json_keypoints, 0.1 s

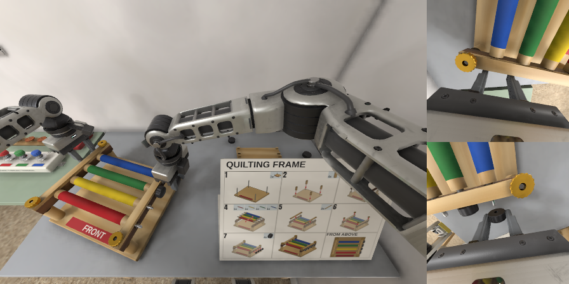R 373 114 100, -1 0 -100, 95 -32 -1, 33. L 475 461 103, 0 0 -100, -95 32 0, 40. Base. Head 0 45. Camera 121 0 530, 71 0 -71, 0 -100 0
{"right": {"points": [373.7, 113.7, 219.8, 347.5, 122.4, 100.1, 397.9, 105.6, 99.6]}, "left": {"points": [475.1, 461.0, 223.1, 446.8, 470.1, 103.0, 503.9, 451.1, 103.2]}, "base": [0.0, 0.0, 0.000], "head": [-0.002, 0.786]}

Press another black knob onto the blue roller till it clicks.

{"right": {"points": [378.7, 126.7, 220.8, 357.3, 133.9, 101.0, 398.2, 120.2, 100.7]}, "left": {"points": [475.0, 458.0, 223.1, 446.8, 467.1, 103.0, 503.9, 448.1, 103.2]}, "base": [-0.1, 0.0, 0.000]}
